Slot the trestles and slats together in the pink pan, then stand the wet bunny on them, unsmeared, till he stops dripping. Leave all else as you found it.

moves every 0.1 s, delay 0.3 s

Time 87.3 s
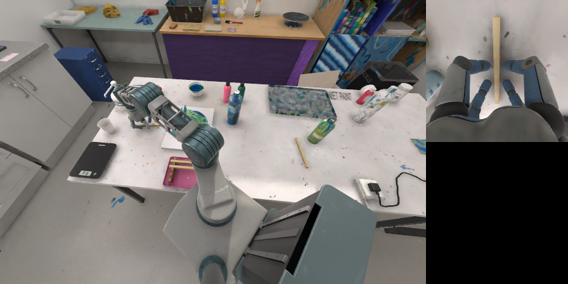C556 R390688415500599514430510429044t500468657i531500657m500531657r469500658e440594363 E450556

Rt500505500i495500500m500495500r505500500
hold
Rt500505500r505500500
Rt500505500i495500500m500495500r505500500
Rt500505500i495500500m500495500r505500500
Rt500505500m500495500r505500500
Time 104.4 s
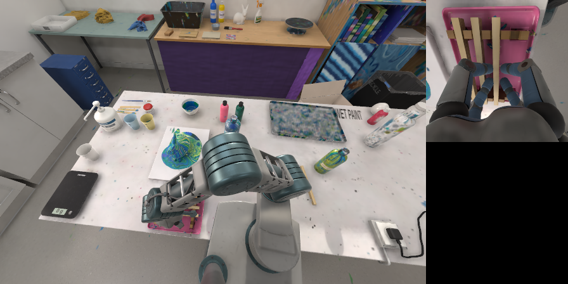C556 R457682280500600510423506437026t500477657i523500657m500523657r477500657e507565283 E514556

R505456514497505507500i501500500m500501500r499500500
R507450524496508512500t500499500i502500500m500502500
R510447531495510516500t500499501
R511447534495510516500t500499501i502500501m500502501
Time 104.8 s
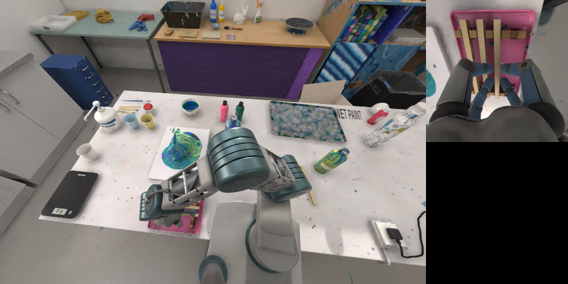C556 R457674281499600509422505437027t500477657i522500657m500522657r477500657e511561284 E514556

R511448536496510512500
R511449538498510508500r499500500
R513452540500511504500
R518456542501511501500
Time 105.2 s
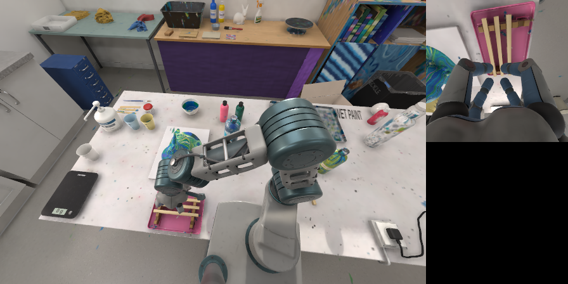C556 R460652293479598504416484448029t500476657i524500657m500524657r476500657e535551290 E514556

R524464545501511499500
R531473547502511499500
R537483548502511499500
R541490547502511499500
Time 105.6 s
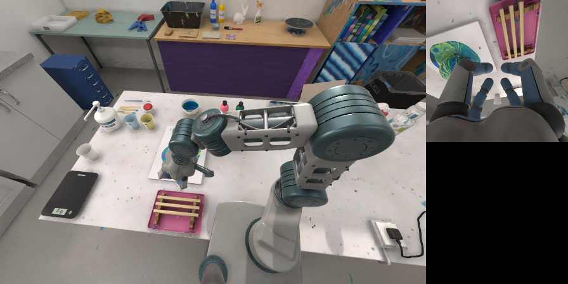C556 R466632309472596507411477462031t500475658i525500658m500525658r475500657e552547292 E514556

R544496546502511499500
R546499544503512499500
R550501539503512498500
R554500534502511498500
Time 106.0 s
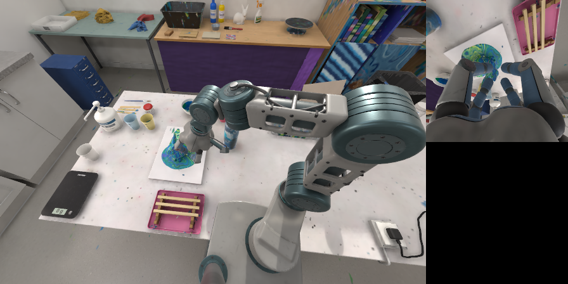C556 R481623329475596513405478476031t500475658i525500658m500525658r475500657e562546290 E514556

R557500528502511498500
R560500523502511498500
R561500517502511498500
R562500513501512498500
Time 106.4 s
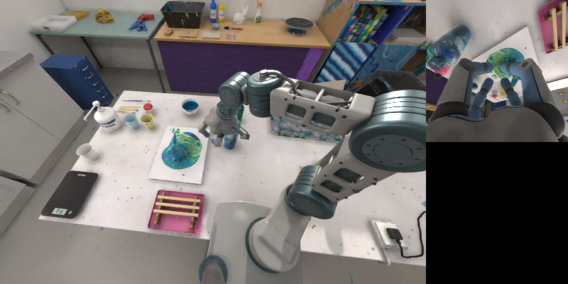C556 R503623346479596520402480491031t500475658i525500658m500525658r475500657e569546287 E514556

R563500510501512498500
R564500507501511497500
R564500501501511497500
R563500494501511497500
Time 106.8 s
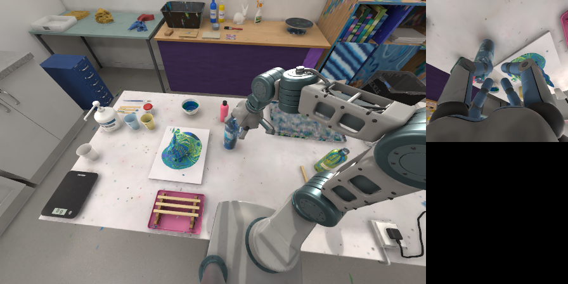C556 R529623354485596525402482507031t500475658i525500658m500525658r475500657e577545279 E514556

R562500487500511498500
R561500482500511498500
R560501478500512497500e509500470
R558503474500512497500
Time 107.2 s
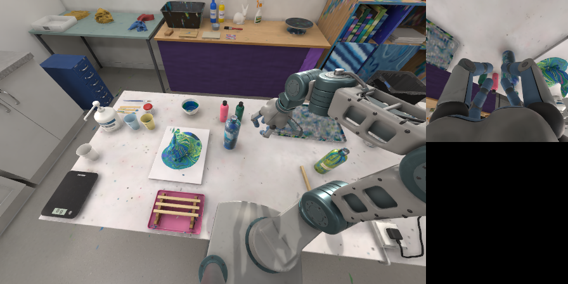C556 R556623355492596528404485523031t500475658i525500658m500525658r475500657e583545269 E514556

R555508470499511497500
R551516469499511498500
R547526468499511498500
R542534466499511498500
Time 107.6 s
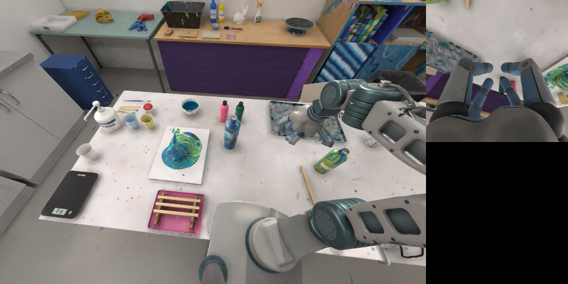C556 R581624346499596529408488538031t500475658i525500658m500525658r475500657e586546257 E514556

R534541467498511498500
R529546467498511498500
R526548467498512498500e508499506
R524547469498511499500e511502510
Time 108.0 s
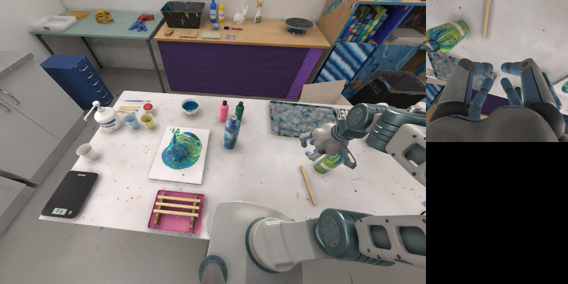C556 R601634332506596527415491552031t500475658i525500658m500525658r475500657e585546248 E514556

R519541472498509500500e509505511
R515532480499507500500e508506508
R511521486500505500500e506504505
R506512490500503500500e504503503
